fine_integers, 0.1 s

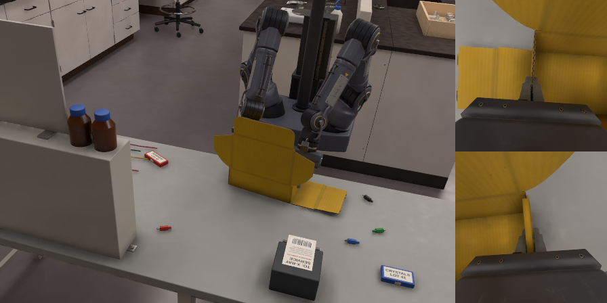R 520 -111 26, 48 -4 -88, -8 -100 0, 11. L 515 109 34, 37 -3 -93, -8 -100 0, 2. Base. Camera 1730 268 893, -80 -28 -53, -36 93 5
52021,-11128,2599,30251,-1254,7673,1117,51463,10921,3380,30696,-1180,5945,227,0,0,0

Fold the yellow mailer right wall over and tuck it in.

52142,-11127,2733,30149,-1257,7974,3,51489,10977,3194,30663,-1228,5945,4,0,-1,-5
